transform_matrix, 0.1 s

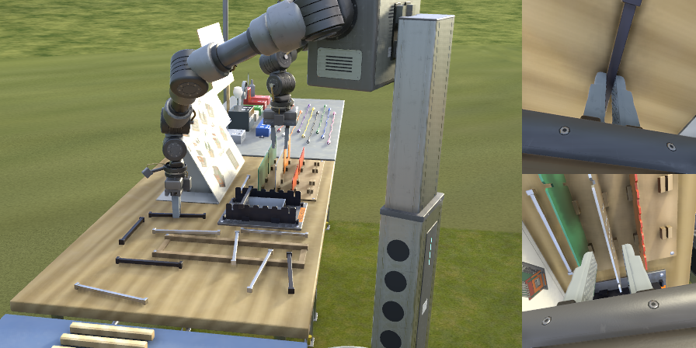R 414 -221 150, 0 0 -100, -94 -35 0, 32. L 550 185 10, 0 0 -100, 46 -89 0, 9. Base. Camera -553 1608 708, 47 -83 -31, -87 -50 1
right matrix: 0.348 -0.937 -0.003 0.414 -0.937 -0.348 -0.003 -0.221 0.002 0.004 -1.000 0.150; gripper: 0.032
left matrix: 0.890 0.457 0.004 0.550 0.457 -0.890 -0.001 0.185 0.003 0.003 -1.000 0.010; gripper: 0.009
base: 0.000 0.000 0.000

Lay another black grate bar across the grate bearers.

right matrix: 0.347 -0.938 -0.002 0.414 -0.938 -0.347 -0.005 -0.221 0.004 0.004 -1.000 0.150
left matrix: 0.877 0.480 0.004 0.546 0.480 -0.877 -0.001 0.182 0.003 0.003 -1.000 0.035; gripper: 0.000
